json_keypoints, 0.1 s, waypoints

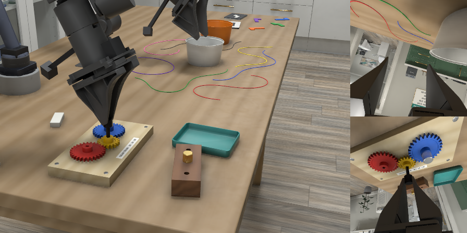R 349 -204 71, 48 -4 -87, 9 100 1, 15. L 358 297 103, 82 -7 -56, 0 99 -12, 75. Camera 708 -827 394, -32 85 -41, 94 35 2
{"right": {"points": [291.1, -200.2, 176.3, 347.5, -221.6, 71.2, 350.8, -187.2, 71.6]}, "left": {"points": [259.8, 305.5, 170.7, 358.4, 344.4, 97.2, 358.5, 250.1, 108.7]}}

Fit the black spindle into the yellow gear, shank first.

{"right": {"points": [290.8, -200.2, 170.4, 347.9, -216.7, 65.4, 350.2, -192.1, 65.7]}, "left": {"points": [259.8, 305.5, 170.7, 358.4, 344.3, 97.1, 358.4, 250.0, 108.7]}}
